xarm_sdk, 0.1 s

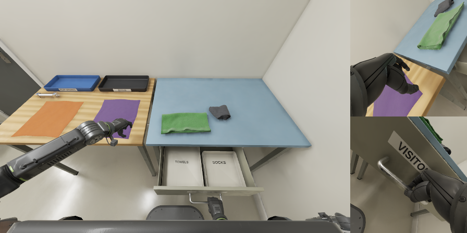R 196 -175 48, 15 0 -99, 99 -1 15, 0, tips 14 41 101, 14 49 104, 6 37 53, -9 35 48, -18 35 43. L 488 245 285, 16 -7 -98, -89 42 -17, 28, tips 13 -12 105, 13 -67 105, 5 -36 63, -8 -34 56, -18 -33 50. Base. Head 0 50. Camera 131 -1 833, 64 0 -77, 0 -100 0
right.set_servo_cartesian([196.0, -175.3, 47.7, 171.6, 0.0, 89.4])
right.set_gripper_position(0)
right.move_thumb(13.7, 41.4, 101.2)
right.move_index(13.7, 48.8, 103.9)
right.move_middle(5.8, 37.4, 52.7)
right.move_ring(-8.7, 35.2, 47.5)
right.move_little(-18.2, 34.6, 43.1)
left.set_servo_cartesian([488.1, 245.5, 285.4, -170.1, 0.0, -115.0])
left.set_gripper_position(290)
left.move_thumb(12.7, -11.5, 104.7)
left.move_index(12.8, -67.0, 105.0)
left.move_middle(5.5, -36.3, 62.6)
left.move_ring(-8.2, -33.8, 55.8)
left.move_little(-17.6, -33.4, 49.7)
base.move(0.0, 0.0, 0.0)
head.move(0.0, 50.1)

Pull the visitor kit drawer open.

right.set_servo_cartesian([135.2, -174.3, 52.4, 173.2, 0.0, 89.4])
right.move_thumb(19.2, 71.4, 78.3)
right.move_index(21.7, 13.3, 79.7)
right.move_middle(5.8, 37.5, 52.7)
right.move_ring(-8.9, 35.3, 47.4)
right.move_little(-17.9, 34.6, 43.0)
left.set_servo_cartesian([487.6, 245.8, 285.6, -170.0, 0.0, -114.9])
left.set_gripper_position(291)
left.move_thumb(12.7, -11.0, 104.3)
left.move_index(12.9, -67.1, 104.8)
left.move_middle(5.5, -36.3, 62.7)
left.move_ring(-8.2, -33.8, 55.4)
left.move_little(-18.2, -33.4, 49.0)
base.move(-0.1, 0.0, 0.0)
